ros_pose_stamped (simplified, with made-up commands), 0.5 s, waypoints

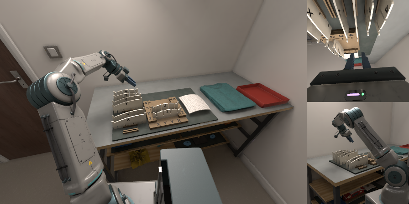R 16 -606 204, -64 -12 -76, 19 -98 0, 22. Base. Head -93 39. Camera -81 65 593, -3 -77 -63, -100 5 0
pose: {position: {x: 0.0160, y: -0.6062, z: 0.2036}, orientation: {x: 0.933, y: 0.090, z: -0.347, w: 0.032}}
gripper: {position: 0.0215}
base: {forward: 0.0000, left: 0.0000, turn_left: 0.000}
head: {pan: -1.616, tilt: 0.686}

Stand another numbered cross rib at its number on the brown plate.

pose: {position: {x: 0.0841, y: -0.6415, z: 0.1353}, orientation: {x: 0.940, y: 0.092, z: -0.328, w: 0.031}}
base: {forward: 0.0003, left: 0.0000, turn_left: 0.000}
